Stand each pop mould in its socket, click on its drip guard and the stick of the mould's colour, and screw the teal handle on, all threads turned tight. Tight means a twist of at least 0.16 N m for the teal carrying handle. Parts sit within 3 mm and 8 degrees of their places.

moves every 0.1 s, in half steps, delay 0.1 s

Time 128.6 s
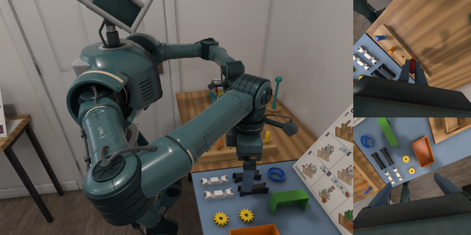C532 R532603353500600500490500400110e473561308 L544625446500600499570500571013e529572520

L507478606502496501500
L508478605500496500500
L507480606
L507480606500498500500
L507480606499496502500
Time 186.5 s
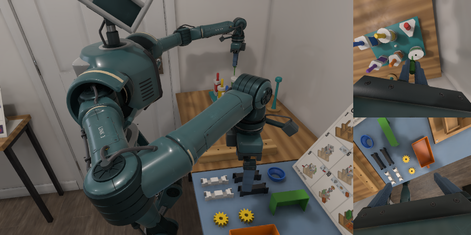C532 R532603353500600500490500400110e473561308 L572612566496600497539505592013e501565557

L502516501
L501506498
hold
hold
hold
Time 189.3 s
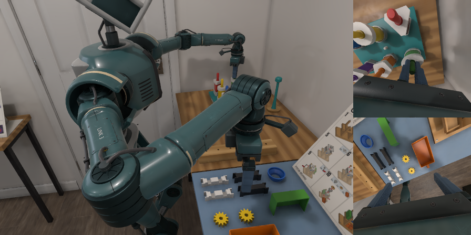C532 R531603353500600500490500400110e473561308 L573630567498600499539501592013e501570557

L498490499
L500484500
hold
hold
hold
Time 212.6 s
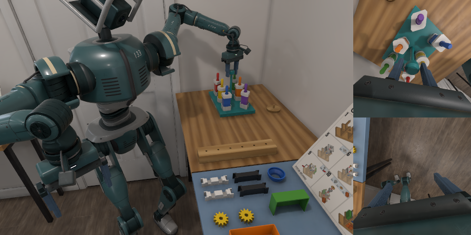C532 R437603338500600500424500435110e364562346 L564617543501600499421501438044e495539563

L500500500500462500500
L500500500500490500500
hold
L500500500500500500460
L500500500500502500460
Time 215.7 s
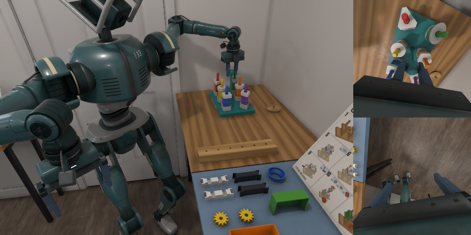C532 R437603338500600500424500435110e364562346 L564617543501600500599499514031e493553568

L502498499500608500500
L502498499500606500500
L502498499500606500500e501512502
L502498499500608500500
L502498499499608498500
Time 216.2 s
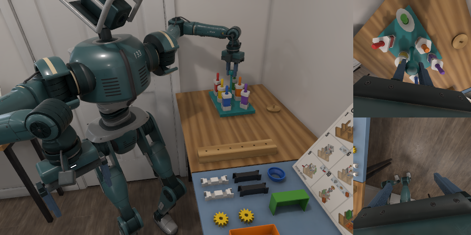C532 R437603338500600500424500435110e364562346 L564617543501600499564499423031e493556568

L502498499499606498500e498508501
L502498499500582500500
L502498499500538500500
L502498499499510498500
hold
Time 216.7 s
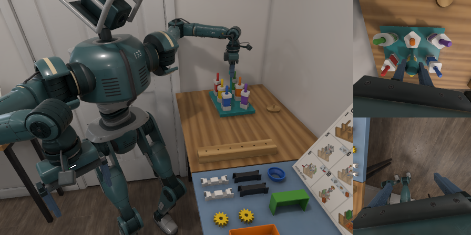C532 R437603338500600500424500435110e364562346 L564617543500600499490500400031e493557568

hold
L502498499500500500513
hold
hold
hold
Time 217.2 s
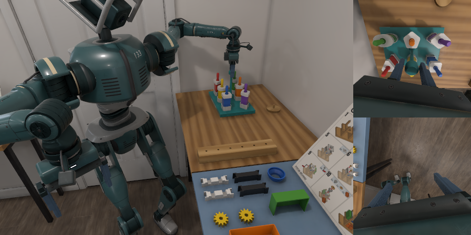C532 R437603338500600500424500435110e364562346 L564617543501600500489500401044e493557568

L498500501500474500500
L500500500500430500500e498500501
L500500500500402500500
L500502500500396500500
L500500500500394500500e496492500
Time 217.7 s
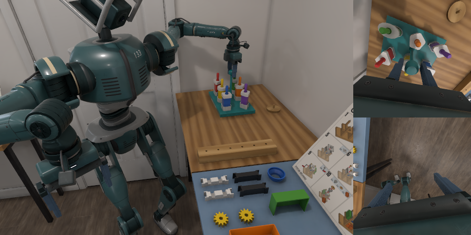C532 R437603338500600500424500435110e364562346 L564617543501600499534499406044e493556568

L500500500500392500500
L500500500500392500500e500496500
L500500500500394500500
L500500500498396501500
L500500500500394500500e497492499
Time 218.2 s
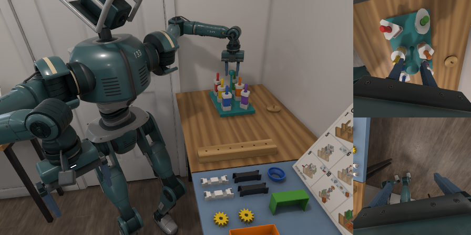C532 R437603338500600500424500435110e364562346 L564617543501600500598499480044e493554568

L500500500500394500500
L500500500500394500500e500496500
L501500502500392500500
L500500500500392500500
L498500501501394502500e501488497
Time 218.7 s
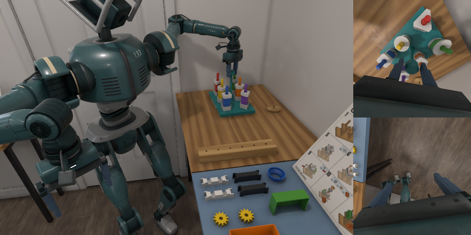C532 R437603338500600500424500435110e364562346 L564617543501600499568500574044e493552567

L500500500500394500500
L500500500500394500500
L498500501500394500500e501490497
L500500500500392500500
L500500500500394500500
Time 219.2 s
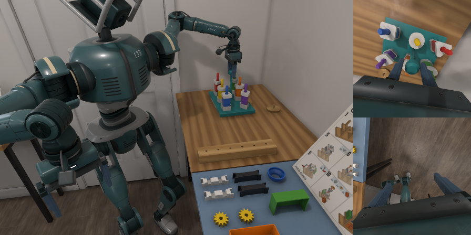C532 R437603338500600500424500435110e364562346 L564617543501600499472501596044e494548566

L500500500500394500500e505490496
L499500498498394501500
L500500500498394501500
L500500500501394502500e504482494
L500500500501394502500
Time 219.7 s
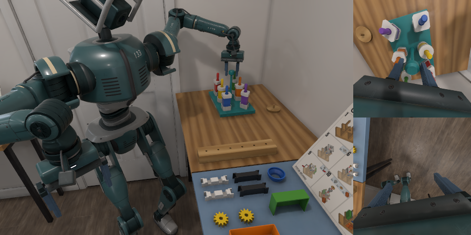C532 R437603338500600500424500435110e364562346 L564617543501600499403501526044e494544565

L500500500500394500500e504484494
L500500500500392500500
L500500500501394502500
L500500500500418500500e504488494
L500500500500460500500
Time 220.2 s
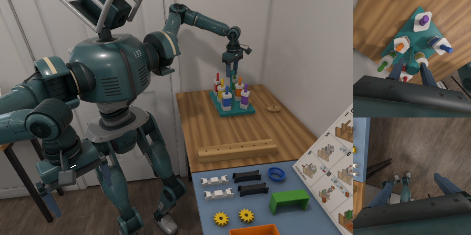C532 R437603338500600500424500435110e364562346 L564617543501600499428500431044e496538563

hold
hold
L500500500500502500460
L500500500500502500460
L500500500500500500461
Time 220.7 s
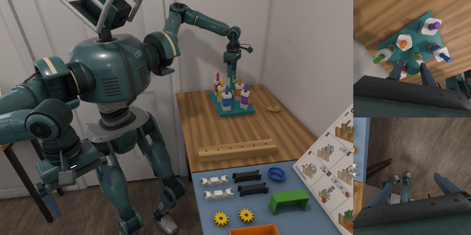C532 R437603338500600500424500435110e364562346 L564617543501600499441500419039e496538563

hold
hold
hold
L500500500500524500500
L500500500500568500500
L500500500499598498500e495522509
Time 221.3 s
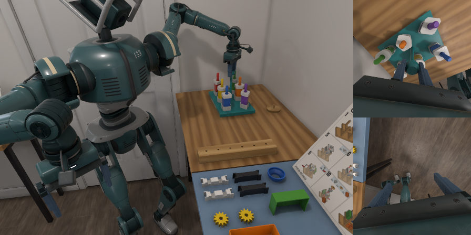C532 R437603338500600500424500435110e364562346 L564617543501600499435500424031e496538563

L500500500499606498500
L500500500499606498500e497524508
L500500500500606500500
L500500500499606498500
L500500500499606498500e496518506
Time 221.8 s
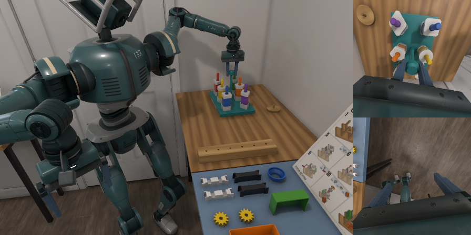C532 R437603338500600500424500435110e364562346 L564617543500600499401501512031e495543565

L502500499499606498500
L502500499499606498500e500520504
L502500499499608498500
L502500499499608498500
L502500499499606498500e495516504
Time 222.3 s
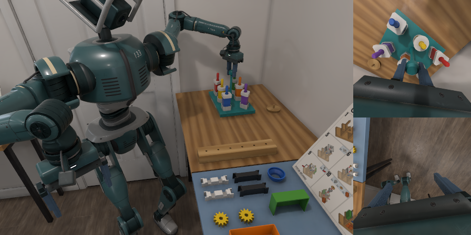C532 R437603338500600500424500435110e364562346 L564617543500600500460500592031e494548566

L502500499497606499500
L502500499497606499500
L502500499497606499500e497514503
L502500499497606499500
L502500499497608499500e497516503
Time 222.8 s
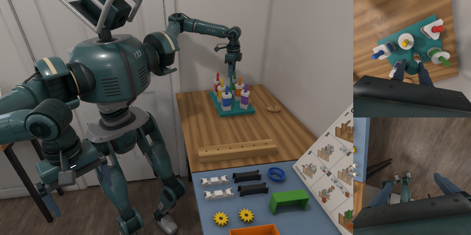C532 R437603338500600500424500435110e364562346 L564617543501600500557500582031e494551567

L502500499497608499500
L502500499498606501500e499512503
L502500499500606500500
L502500499500606500500e501512502
L502500499500606500500
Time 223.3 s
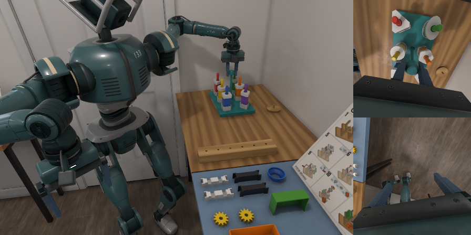C532 R437603338500600500424500435110e364562346 L564617543501600500599499484031e493555568

L502500499500608500500
L502500499500606500500e496508502
Re498496501 L502500499500606500500
L502500499500608500500e501512502
L502500499499606498500
